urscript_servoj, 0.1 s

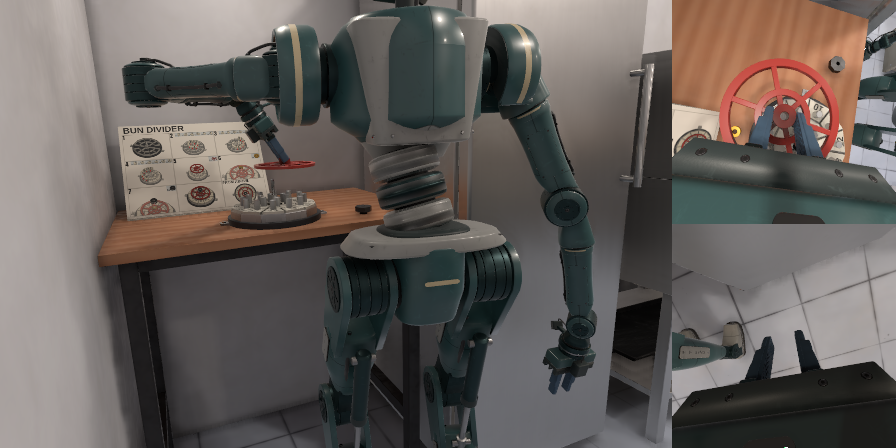R joints -8 28 -58 20 16 17 -137, 77 -428 442, 24 2 -97, 7 -100 0, 30. L joints 93 65 -93 107 -68 65 -44, 456 213 1041, 9 -52 -85, -98 -17 0, 29. Torso joints 442. Base. Camera -830 315 1131, 96 -18 -22, -20 -98 -4
servoj([-0.1348, 0.4846, -1.0172, 0.3407, 0.2826, 0.2897, -2.3966]) # right
rq_move(185) # right
servoj([1.6150, 1.1426, -1.6200, 1.8604, -1.1847, 1.1344, -0.7648]) # left
rq_move(187) # left
set_torso([0.442])
set_base([0.000, 0.000, 0.0000])

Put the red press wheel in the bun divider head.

servoj([-0.1320, 0.4824, -1.0217, 0.3344, 0.2811, 0.2922, -2.3918]) # right
servoj([1.5862, 1.2721, -1.5839, 1.9226, -1.0850, 1.2798, -1.0619]) # left
rq_move(200) # left
set_base([0.000, 0.000, 0.0003])
